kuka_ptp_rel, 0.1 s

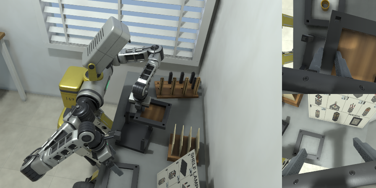R joints 109 117 -62 134 -74 100 -10, 249 -419 333, 50 0 -87, 43 -87 25, 110. L joints 104 6 -92 111 105 -100 7, 294 5 205, 3 26 -96, 99 -14 -1, 28. Torso joints 305. Base. Camera 381 -923 1245, -7 71 -70, 99 14 5

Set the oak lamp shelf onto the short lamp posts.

L: PTP_REL {A1 -0.53, A2 -2.73, A3 -0.39, A4 0.27, A5 -0.40, A6 0.77, A7 2.06}
L: GRIP(17.5)
